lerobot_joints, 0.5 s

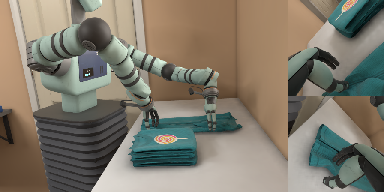R joints 107 35 -121 113 -130 9 -145, 361 16 34, 1 0 -100, -2 100 0, 41, tips 13 13 104, 18 66 105, 3 66 105. L joints 60 33 -44 69 98 -71 -16, 590 90 35, 0 0 -100, -39 92 0, 40, tips 13 -12 104, 17 -65 105, 3 -66 105. Torso joints 236. Base. Camera 821 -804 391, -49 84 -23, 87 49 -9
{"right_j1.pos": 107.0, "right_j2.pos": 35.0, "right_j3.pos": -121.5, "right_j4.pos": 113.3, "right_j5.pos": -130.4, "right_j6.pos": 9.1, "right_j7.pos": -144.9, "right_grip.pos": 50, "right_thumb_x.pos": 12.7, "right_thumb_y.pos": 12.7, "right_thumb_z.pos": 104.3, "right_index_x.pos": 18.1, "right_index_y.pos": 65.9, "right_index_z.pos": 105.1, "right_middle_x.pos": 3.3, "right_middle_y.pos": 65.7, "right_middle_z.pos": 105.2, "left_j1.pos": 59.8, "left_j2.pos": 33.2, "left_j3.pos": -44.4, "left_j4.pos": 69.3, "left_j5.pos": 97.6, "left_j6.pos": -71.2, "left_j7.pos": -15.5, "left_grip.pos": 50, "left_thumb_x.pos": 12.8, "left_thumb_y.pos": -12.4, "left_thumb_z.pos": 104.3, "left_index_x.pos": 17.4, "left_index_y.pos": -65.2, "left_index_z.pos": 105.2, "left_middle_x.pos": 3.4, "left_middle_y.pos": -65.7, "left_middle_z.pos": 105.3, "t1.pos": 236.3, "forward.pos": 0.0, "left.pos": 0.0, "turn_left.pos": 0.0}

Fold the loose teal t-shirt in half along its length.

{"right_j1.pos": 114.5, "right_j2.pos": 41.8, "right_j3.pos": -118.5, "right_j4.pos": 121.5, "right_j5.pos": -127.4, "right_j6.pos": 15.1, "right_j7.pos": -140.7, "right_grip.pos": 50, "right_thumb_x.pos": 12.8, "right_thumb_y.pos": 12.5, "right_thumb_z.pos": 104.4, "right_index_x.pos": 18.1, "right_index_y.pos": 65.7, "right_index_z.pos": 105.1, "right_middle_x.pos": 3.2, "right_middle_y.pos": 66.4, "right_middle_z.pos": 105.1, "left_j1.pos": 62.2, "left_j2.pos": 38.5, "left_j3.pos": -45.3, "left_j4.pos": 80.3, "left_j5.pos": 94.3, "left_j6.pos": -72.9, "left_j7.pos": 2.6, "left_grip.pos": 50, "left_thumb_x.pos": 12.7, "left_thumb_y.pos": -12.8, "left_thumb_z.pos": 104.2, "left_index_x.pos": 17.4, "left_index_y.pos": -64.5, "left_index_z.pos": 105.2, "left_middle_x.pos": 3.5, "left_middle_y.pos": -65.4, "left_middle_z.pos": 105.3, "t1.pos": 236.4, "forward.pos": 0.1, "left.pos": -0.1, "turn_left.pos": 0.0}
